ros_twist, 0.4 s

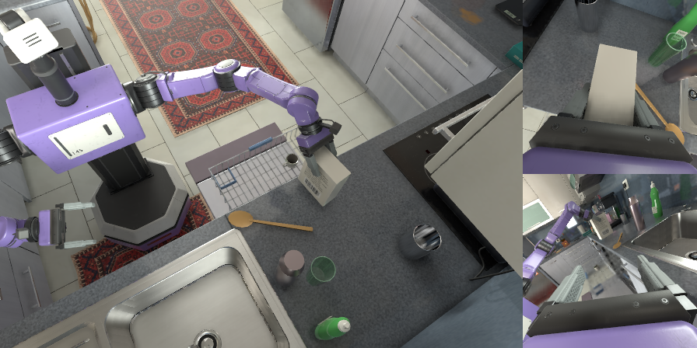R 447 -81 400, 35 93 -7, 89 -36 -27, 94. L 636 593 450, 66 9 -74, 13 -99 0, 64. Camera 936 146 1318, -38 27 -89, 50 86 5

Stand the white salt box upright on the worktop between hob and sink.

right_twist: {linear: {x: 0.000, y: 0.000, z: 0.000}, angular: {x: 0.00, y: 0.00, z: 0.00}}
right_gripper: {position: 0.094}
left_twist: {linear: {x: 0.030, y: 0.004, z: -0.065}, angular: {x: 0.00, y: -0.02, z: 0.04}}
left_gripper: {position: 0.055}
